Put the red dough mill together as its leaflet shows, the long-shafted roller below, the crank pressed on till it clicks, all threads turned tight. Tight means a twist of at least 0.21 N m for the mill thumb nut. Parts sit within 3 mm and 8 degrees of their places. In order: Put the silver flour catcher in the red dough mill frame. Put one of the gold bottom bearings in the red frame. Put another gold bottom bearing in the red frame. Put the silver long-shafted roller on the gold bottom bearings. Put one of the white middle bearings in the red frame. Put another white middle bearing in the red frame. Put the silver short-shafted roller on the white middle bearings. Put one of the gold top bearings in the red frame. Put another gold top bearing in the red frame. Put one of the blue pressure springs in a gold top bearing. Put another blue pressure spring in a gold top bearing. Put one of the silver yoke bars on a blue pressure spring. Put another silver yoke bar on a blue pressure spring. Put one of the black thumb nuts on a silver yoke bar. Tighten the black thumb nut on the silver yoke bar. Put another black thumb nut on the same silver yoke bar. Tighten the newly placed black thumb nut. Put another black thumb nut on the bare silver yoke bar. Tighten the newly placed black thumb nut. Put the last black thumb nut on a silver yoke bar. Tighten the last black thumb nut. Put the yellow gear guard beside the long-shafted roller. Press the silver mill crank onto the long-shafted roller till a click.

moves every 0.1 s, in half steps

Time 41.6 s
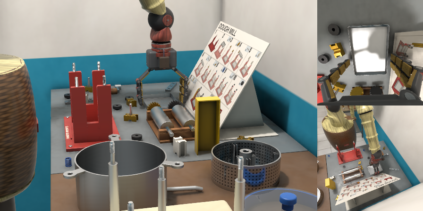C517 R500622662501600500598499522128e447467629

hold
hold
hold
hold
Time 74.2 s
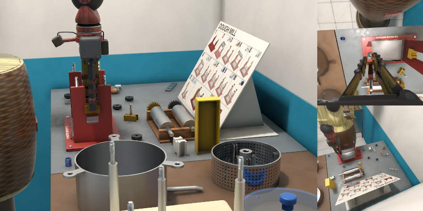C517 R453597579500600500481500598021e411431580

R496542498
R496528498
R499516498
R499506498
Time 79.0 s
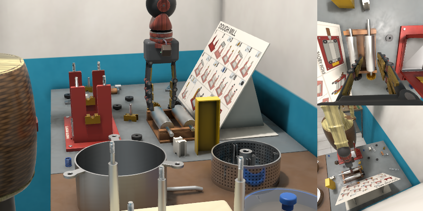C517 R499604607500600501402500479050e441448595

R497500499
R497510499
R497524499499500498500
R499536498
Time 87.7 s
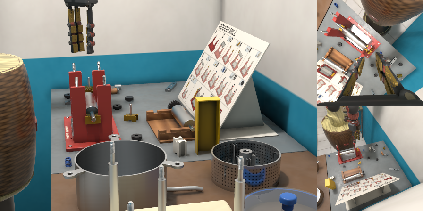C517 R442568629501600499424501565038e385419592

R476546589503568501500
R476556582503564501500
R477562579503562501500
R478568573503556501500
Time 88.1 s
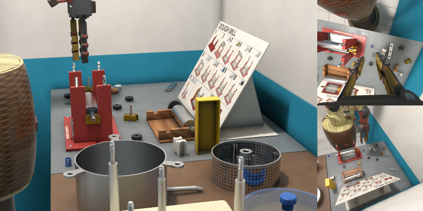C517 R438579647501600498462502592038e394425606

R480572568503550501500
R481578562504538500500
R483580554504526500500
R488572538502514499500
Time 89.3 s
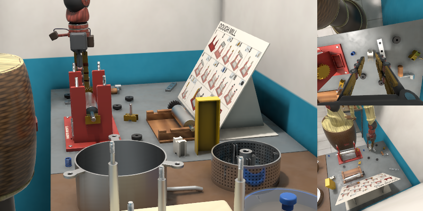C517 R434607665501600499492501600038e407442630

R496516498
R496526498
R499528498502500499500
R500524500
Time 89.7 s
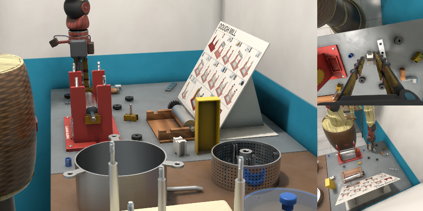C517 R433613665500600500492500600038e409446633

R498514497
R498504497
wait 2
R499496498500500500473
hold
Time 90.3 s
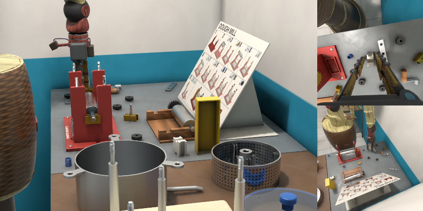C517 R433615665501600501492499600038e410448634

hold
hold
hold
hold
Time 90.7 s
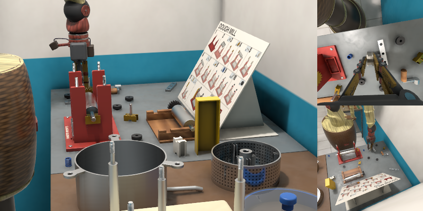C517 R433614665501600501492499600021e410448634

hold
hold
hold
hold
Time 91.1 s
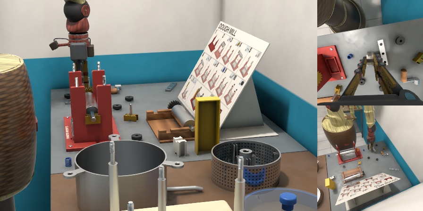C517 R433615665501600501492499600020e410448634

hold
hold
R499482498
R498464497
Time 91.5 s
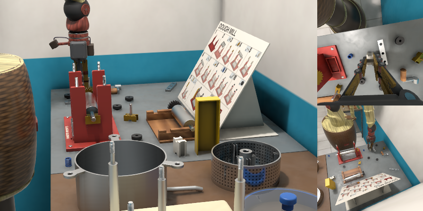C517 R433612665501600501492499600020e410447634

R499436491500498500500
R503416482501496502500
R508404470501496502500
R511404456500496500500
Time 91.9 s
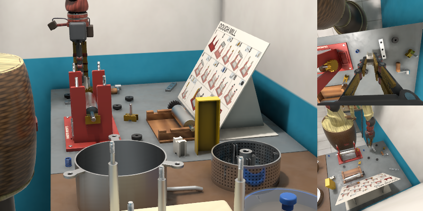C517 R434595660500600502489498599020e403436622

R515408447499494498500
R515414440498494501500
R517422431498494501500
R521428425497494499500
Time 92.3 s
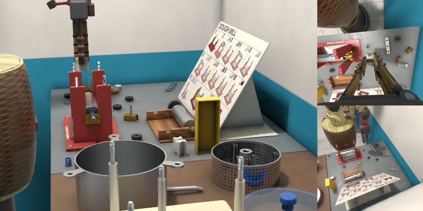C517 R438578647500600502485498599020e394425605

R521434418497494499500
R522438415498494501500
R521448411
R523460414497496499500
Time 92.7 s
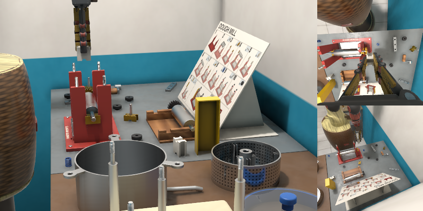C517 R442566629500600503481497598020e385419591

R516490432
R509518457
R506530478
R503522493
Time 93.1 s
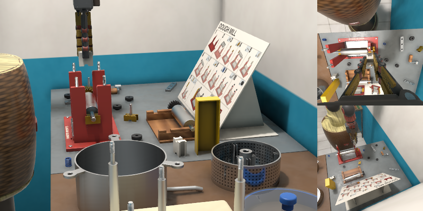C517 R444570621500600501480499598020e386419590

R498510497
hold
hold
hold
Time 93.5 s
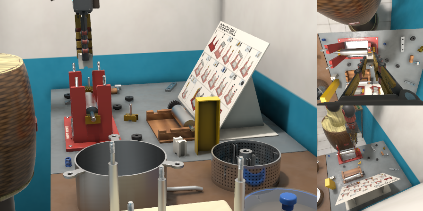C517 R444571621500600501480499598020e386420590

hold
R501504497
R501508497497500499500
R500510496
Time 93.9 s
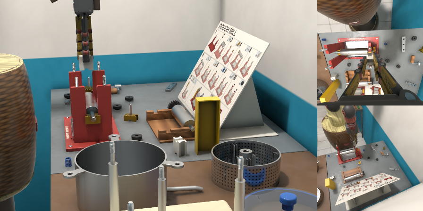C517 R445572621500600500480500598020e388420591

R500510496
R498510497
R499506498
R498502497
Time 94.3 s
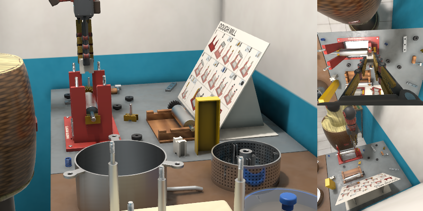C517 R445575621500600500480500598020e390421592

hold
hold
hold
R498508497
R498522497
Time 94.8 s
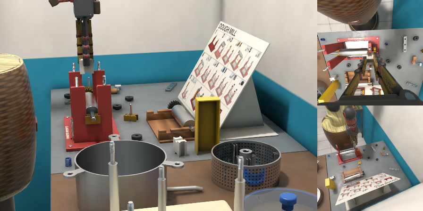C517 R444575621500600500480500598020e390421592

R499536498
R499546498
R501550497
R501546497
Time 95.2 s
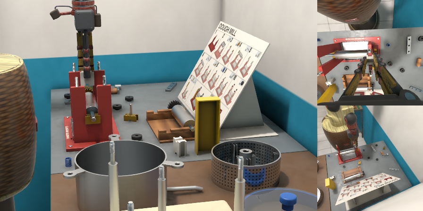C517 R445585621500600500480500598020e399426597

R498538497
R498528497
R498518497
R501510497
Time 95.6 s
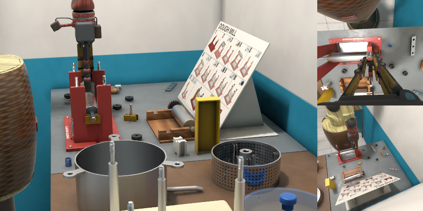C517 R445592621500600500480500598020e404429600

R499504498
hold
hold
R498498497500500500513
hold
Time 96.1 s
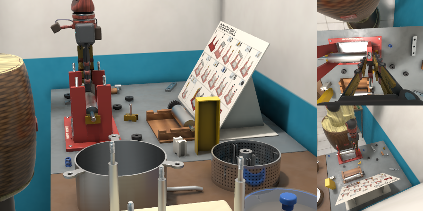C517 R445593621501600500480500598020e405430600

hold
hold
hold
hold
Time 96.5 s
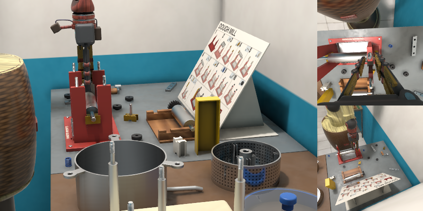C517 R445593621500600500480500598034e405430600

hold
hold
R499480498
R499460498
R499432498
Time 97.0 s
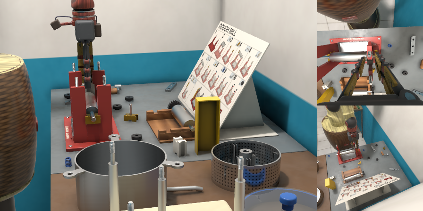C517 R445590621501600500480500598033e402428598

R501410495500498500497
R512400486500488500500
R529404474498476501500
R550426454496466500500
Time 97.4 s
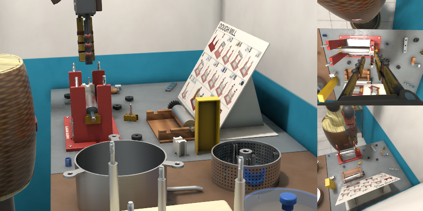C517 R447570618501600500472501596032e388420590

R568454439496458500500
R577482431495454499500
R580504427493450497500
R579518425494446494500
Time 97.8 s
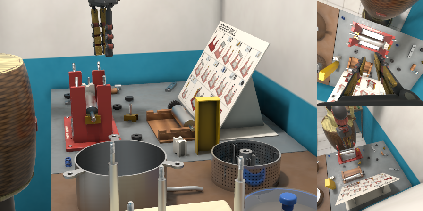C517 R463565605502600497442503581030e392420588

R577526426494444494500
R574534428494442494500
R575540430496442493500
R575544430496444493500
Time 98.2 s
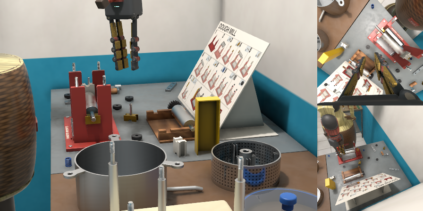C517 R479573590507600497414507551030e406424585

R573548431498444492500
R570550433498446492500
R568552434498450492500
R567556437498456492500
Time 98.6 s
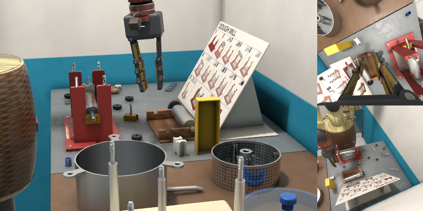C517 R495583576512599500402511514030e422432579

R568558439498460492500
R565560441499470494500
R560562444500480496500
R547560454500488496500
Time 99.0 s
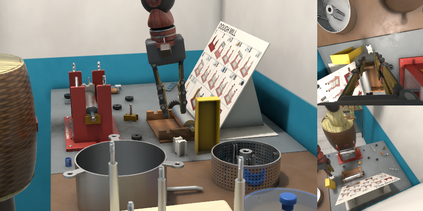C517 R509596564514599502401514492030e437444571

R533552466
R518538483499500498500
R504524495
R497510499
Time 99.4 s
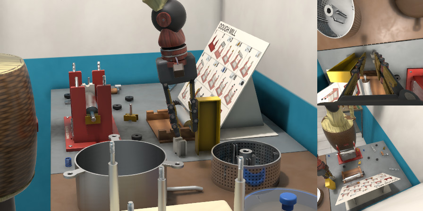C517 R514605559515599503402515490030e444451568

R496502500
hold
R498498501
hold
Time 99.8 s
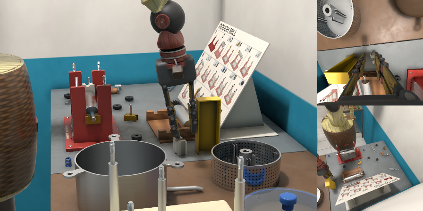C517 R513606559515599503402515490030e444451568

hold
R498496504
hold
hold
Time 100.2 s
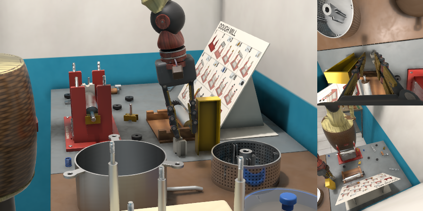C517 R513606560515599502402515490030e444451568

hold
R493492504492492502500
R488490507484482507500
R485496514472472512500
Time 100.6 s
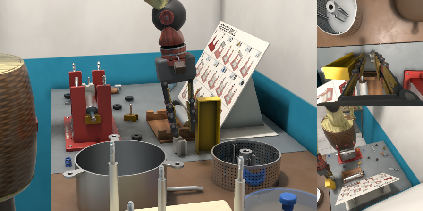C517 R512605560512599496403511480030e444451571

R480510514465464512500
R487524510472472507500
R493536504484486505500
R498536501
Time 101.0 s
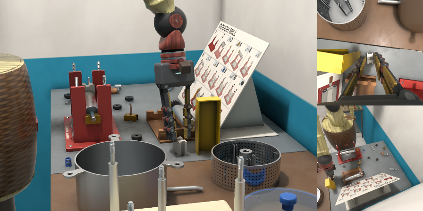C517 R510612562508598481407500463030e447455578

R496526500500498500481
R498510501
R497500499499500498500
hold
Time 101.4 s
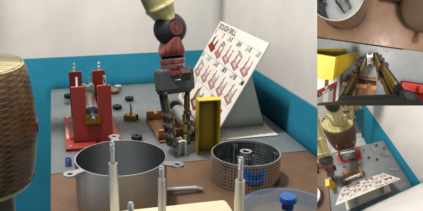C517 R510615562508598481407501463028e449458578

hold
hold
hold
hold
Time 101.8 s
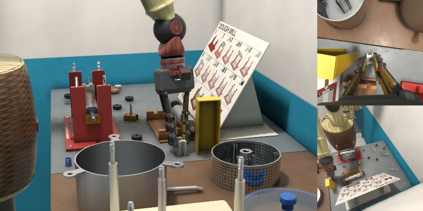C517 R510614562508598481407501463021e449458578

hold
hold
hold
hold
R497480502
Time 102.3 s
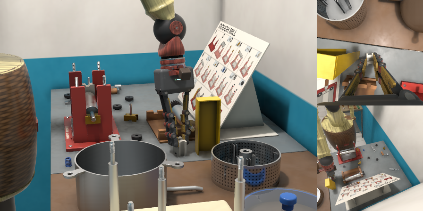C517 R510614562508598481407501463020e449458578

R492460502500502500500
R475434508500518500500
R454420513500536500500
R441410519500554500500
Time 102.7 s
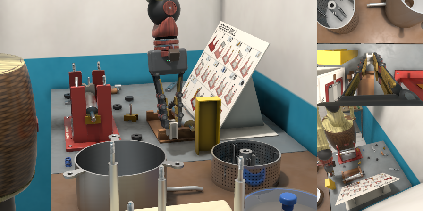C517 R504601564506598480402502480020e441449579

R433410521501568502500
R431412520499578503500
R431414520499584503500
R429418521499588503500
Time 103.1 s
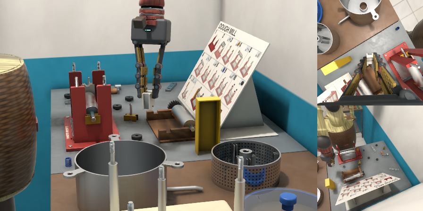C517 R490582569494598480407502537020e427436582

R427422522501588502500
R423422523501586502500
R420422522501584502500
R417428524502580503500
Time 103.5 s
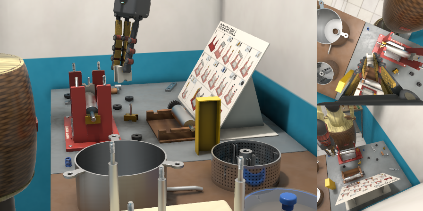C517 R473567574484598488446502584020e411427582

R413438526500570504500
R409462526499554503500
R413492526499540503500
R440528517501522502500
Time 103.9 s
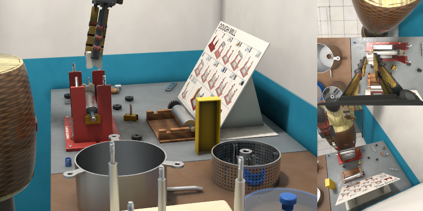C517 R455561579480598494479501598020e395421582

R474552506
R494550501
R501530497
R498510497
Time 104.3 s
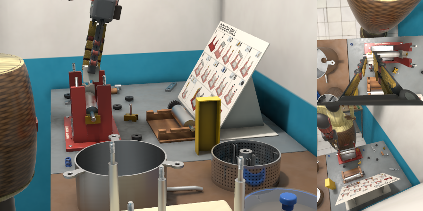C517 R454571580479598495480501598020e400424582

hold
hold
hold
hold
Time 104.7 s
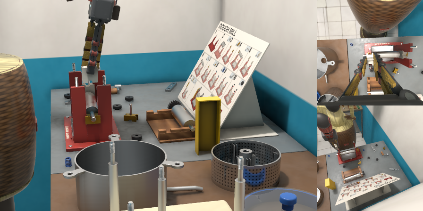C517 R454571580480598495480501598020e400424582

hold
hold
hold
R498498497
